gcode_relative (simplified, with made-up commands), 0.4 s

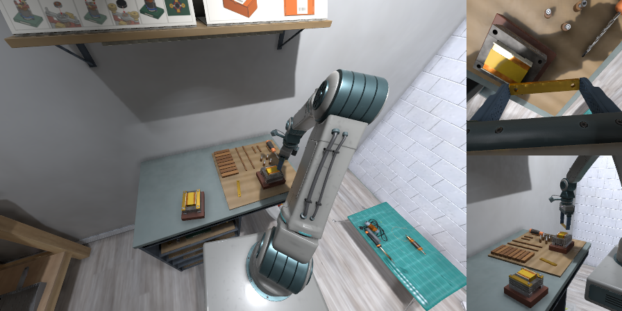R 483 -210 131, 0 1 -100, 73 -68 0, 98. Base. Camera 2 137 748, 67 -11 -73, -17 -99 0

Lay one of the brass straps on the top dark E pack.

G91 G1 X5.4 Y25.2 Z7.4 A0.0 B0.2 C-16.1 S94.4
